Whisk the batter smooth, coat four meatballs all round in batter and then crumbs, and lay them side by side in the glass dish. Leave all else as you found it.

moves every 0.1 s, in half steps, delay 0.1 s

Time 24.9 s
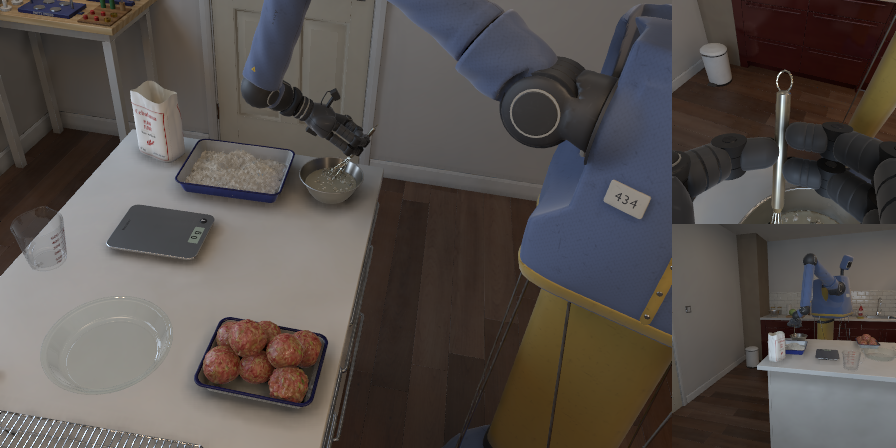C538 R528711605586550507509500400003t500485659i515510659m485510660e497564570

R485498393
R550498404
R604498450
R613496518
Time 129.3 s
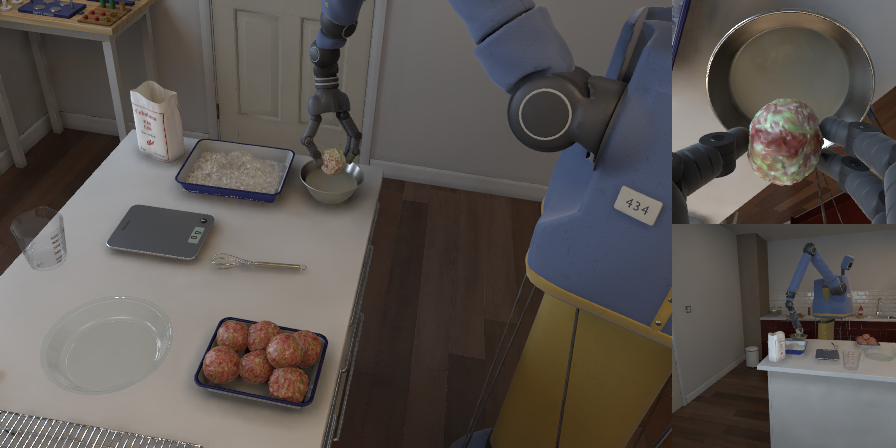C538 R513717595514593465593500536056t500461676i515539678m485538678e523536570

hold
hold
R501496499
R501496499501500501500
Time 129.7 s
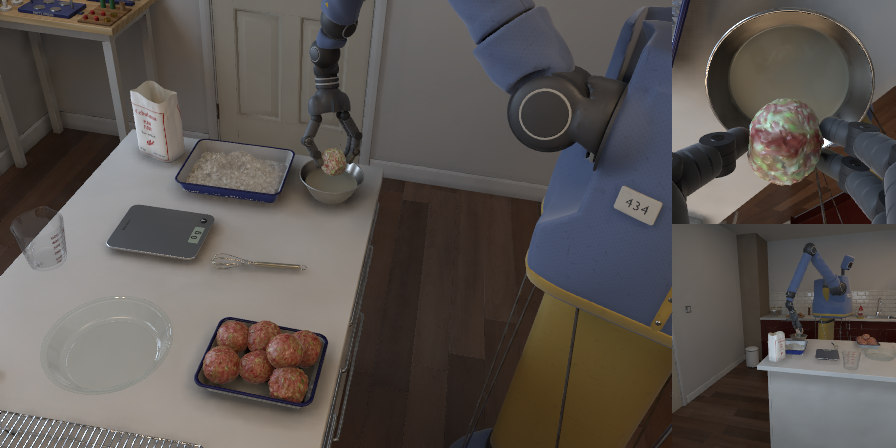C538 R513717595514593465593500536056t500461676i515539678m485538678e524536570

R502500496510500505500
R502506493521500508500
R503514489538502514500
R502520485550502519500
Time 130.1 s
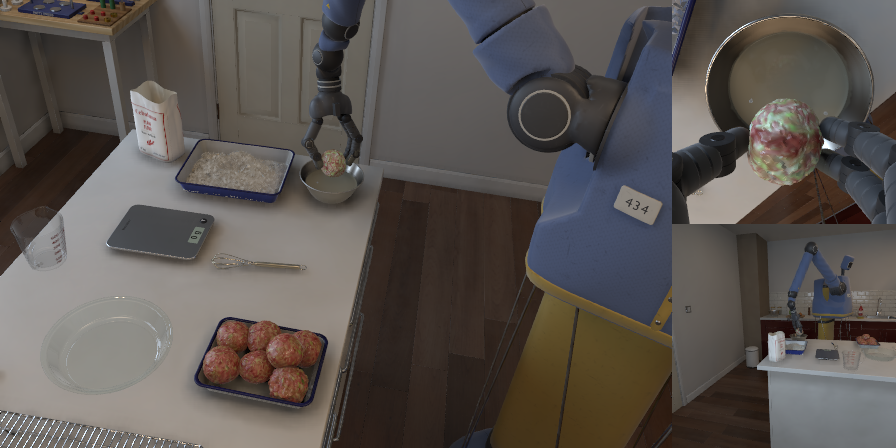C538 R513719594508597479593500536056t500461676i515539678m485538678e521533564

R503522483556500522500
R505524485554500520500
R506526489546500517500
R503528492536500513500
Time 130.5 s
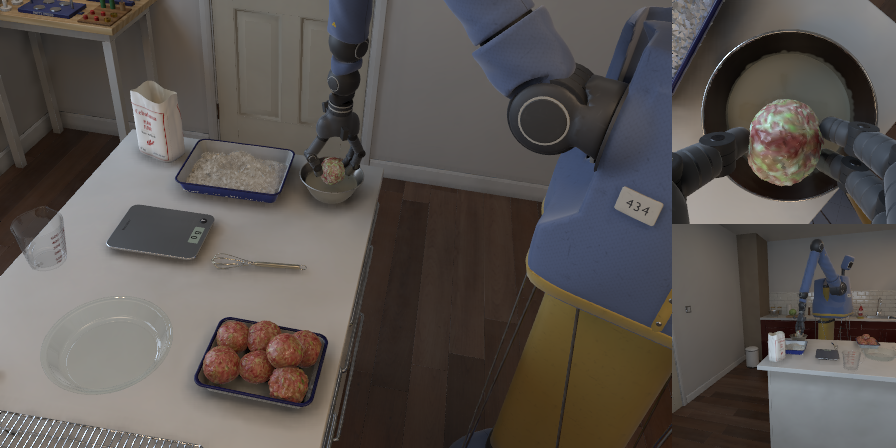C538 R514725592494599516593500536056t500461676i515539678m485538678e514533554

R502530496521500508500
R503528497510500505500
R504520499
R504512499
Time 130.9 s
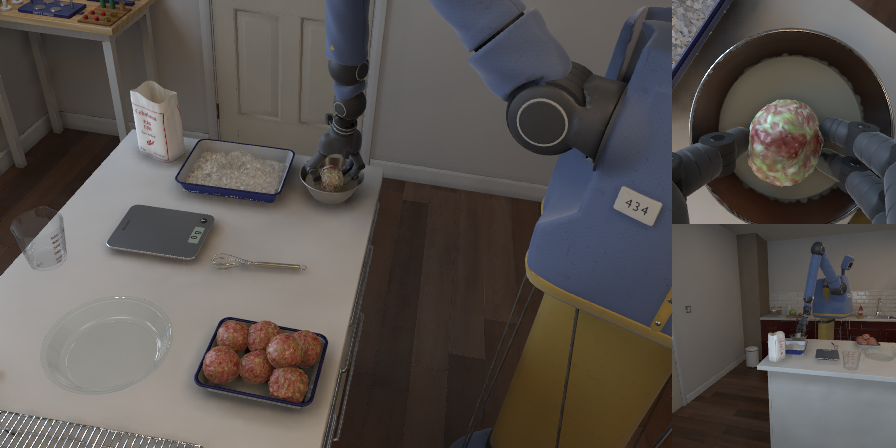C538 R514731592490596526593500536056t500461676i515539678m485538678e508539555

hold
hold
hold
hold
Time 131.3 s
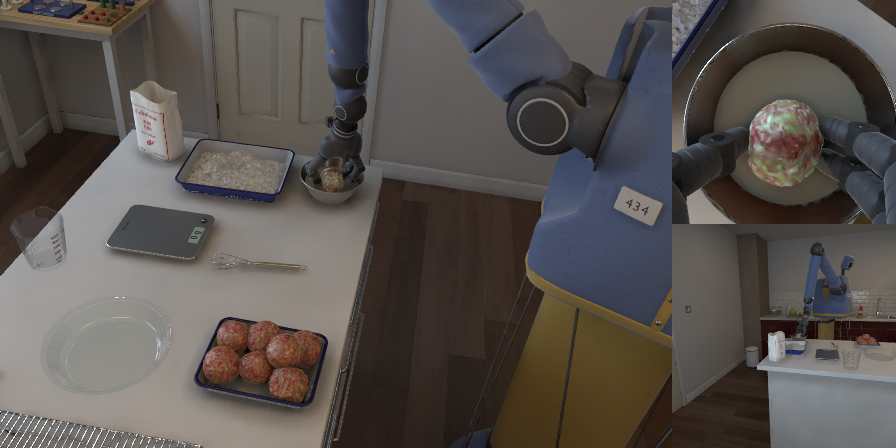C538 R514732592490596526593500536056t500461676i515539678m485538678e508540555

hold
R501500501
hold
hold
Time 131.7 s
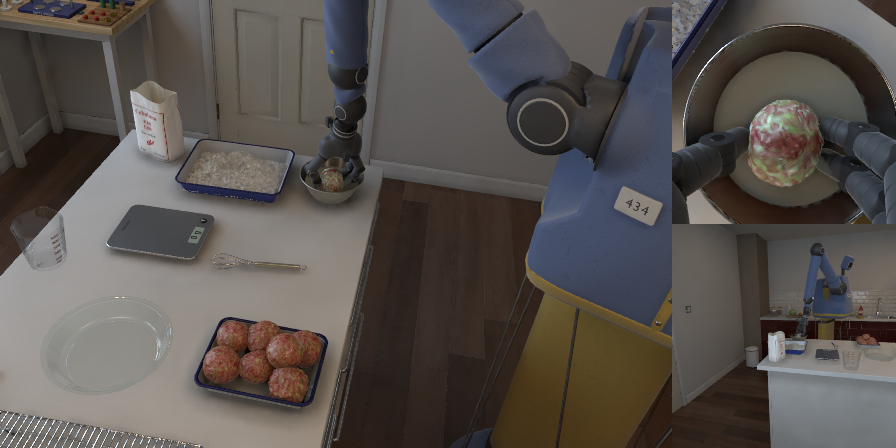C538 R513732592490596526593500536056t500461676i515539678m485538678e508540556

hold
Rt500503500i500498500m500498500
R501496499t500497500i500502500m500503500
Rt500491500i500508500m500509500
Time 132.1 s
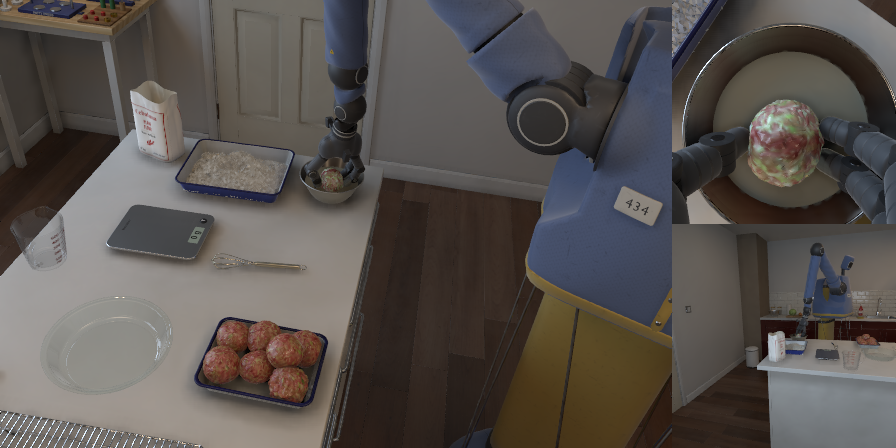C538 R513732592490596526593500536057t500460676i515540678m485539678e508540556

R501496499t500490500i500509500m500510500
Rt500491500i500508500m500508500
R501496499t500495500i500504500
Rt500498500
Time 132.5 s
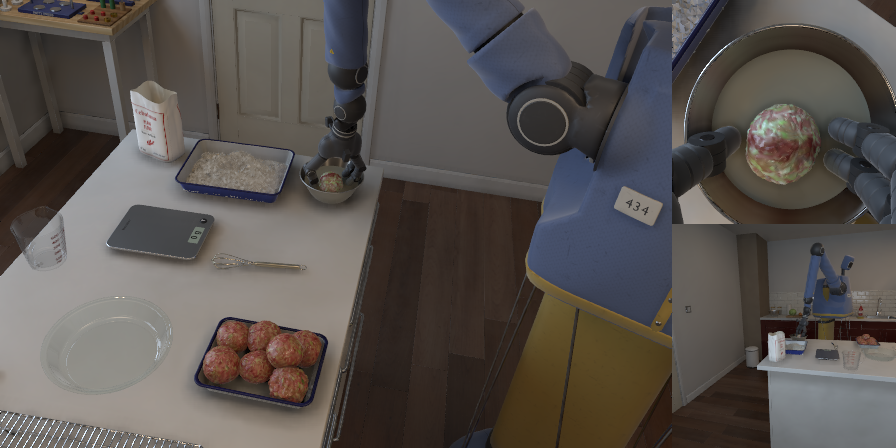C538 R513732592490596526593500536076t500450676i515549678m485548678e508540555

R503494500499500499500
R503486500492500497500
R500478503482500495500
R500480506466500487500
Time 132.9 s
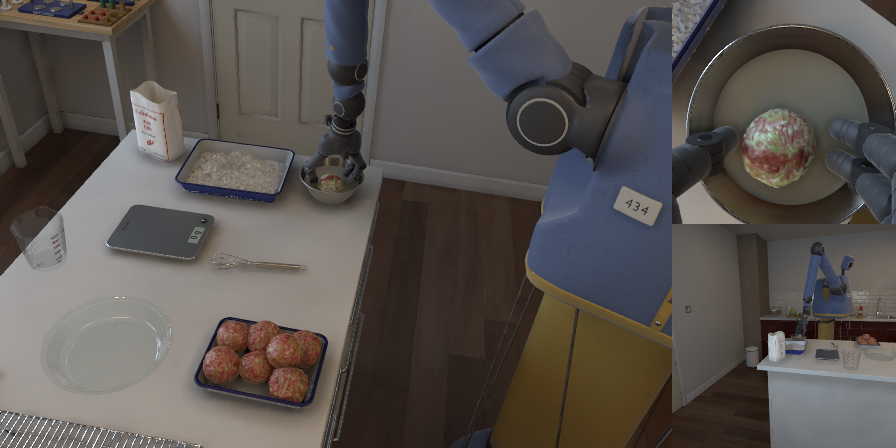C538 R513730592492598520593500536077t500449676i515549678m485549678e510537556

R501486510453500481500
R498492513444500478500
R497500511439498478500e498560562
R498506510440498479500e464592550
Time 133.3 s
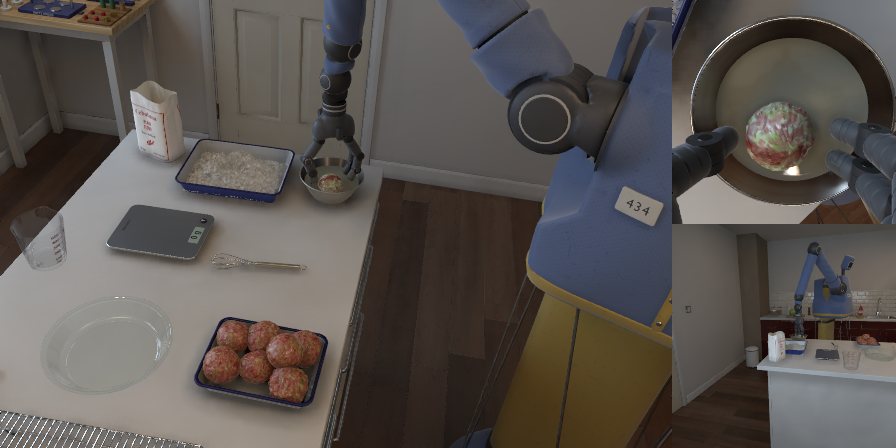C538 R513729593507598482593500536077t500449676i515549678m485549678e514541564

R500518508454498483500e451602538
R503528503469500488500e466592540
R503530497482500492500
R503522497489500497500
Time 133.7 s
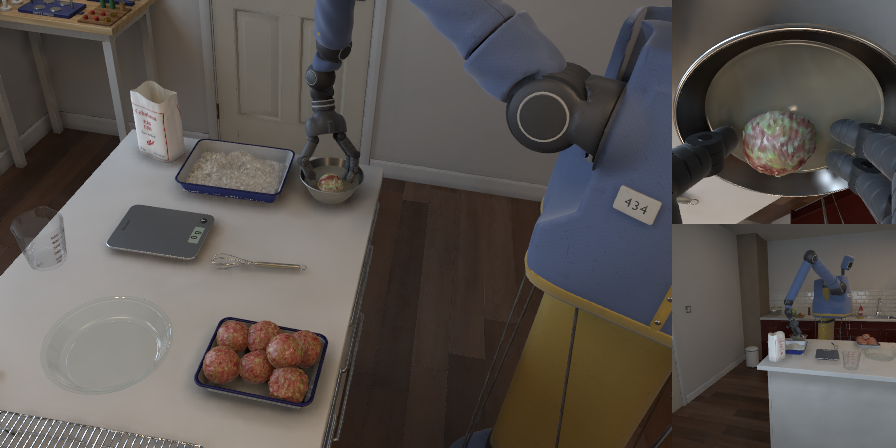C538 R513734594516589458593500536076t500451676i515549678m485549678e507557571

R503510497
hold
hold
Rt500504501i500496500m500496500
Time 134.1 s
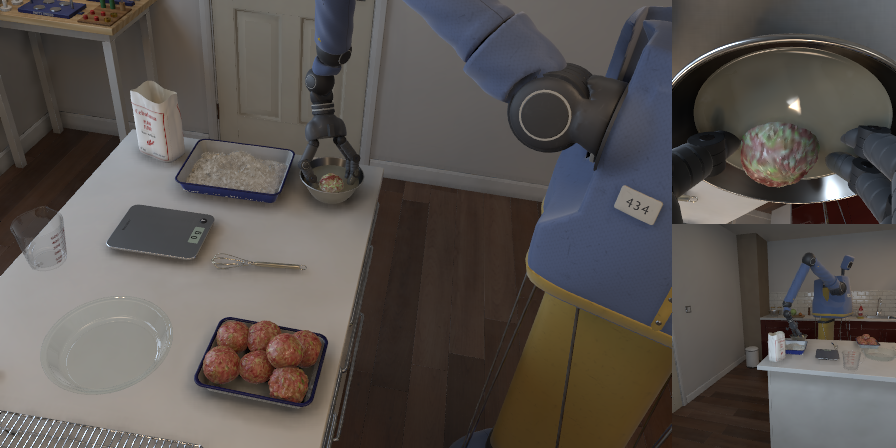C538 R513735594517588456593500536075t500452676i515549678m485549678e507559573

Rt500512501i500488500m500488500
Rm500488500
Rt500511500i500488500m500488500
Rt500503499i500498500m500497500
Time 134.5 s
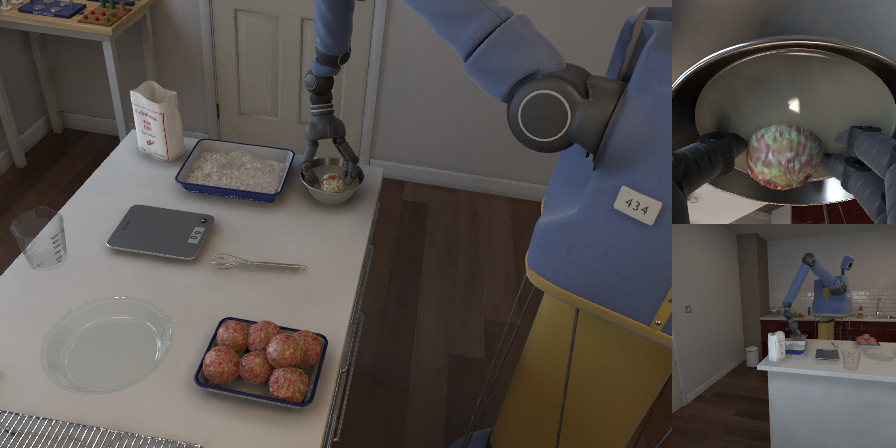C538 R513735594517588456593500536058t500460677i515539678m485540678e507559573

R501498499t500506498i500496499m500496499
Rt500506498m500496499
R500494500504500502500
R500488500511500503500
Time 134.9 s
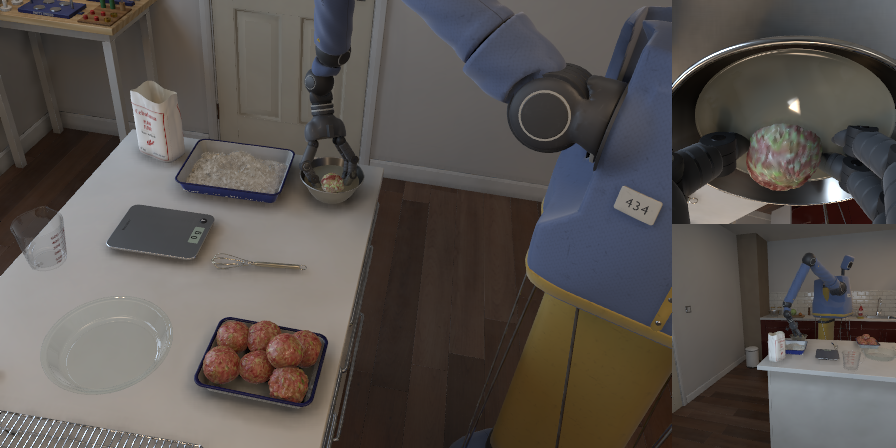C538 R513735594516589457593500536055t500461676i515538678m485540678e507559572

R499482499524500508500
R497482500535500514500
R497486500549500520500
R499492499559502522500
